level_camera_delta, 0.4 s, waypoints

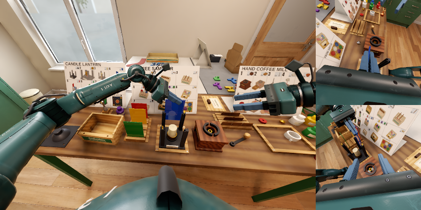R 291 242 297, -71 55 45, 53 0 85, 55. L 89 287 359, 82 57 -6, -7 0 -100, 3. Base. Camera 502, 0 65 76, 100 0 0

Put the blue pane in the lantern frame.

R500500500 L500560499500500501497 B500500500
